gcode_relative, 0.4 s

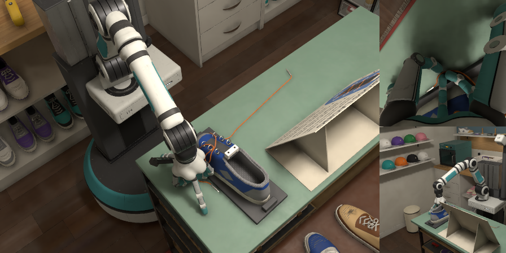R 584 -89 3, 0 9 -100, 12 99 8, 12, tips 0 -14 133, 113 -36 129, 8 10 132, -9 12 133, -113 -36 129. Base. Camera 1087 -420 1114, -48 33 -81, 66 75 -8

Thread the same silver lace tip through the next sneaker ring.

G91 G1 X-0.1 Y0.4 Z-0.8 A0.0 B0.0 C0.0 S3.2
M100 (thumb) 0.0 6.1 0.0
M100 (middle) -3.2 -3.9 0.5
M100 (ring) 3.5 -4.3 -0.4
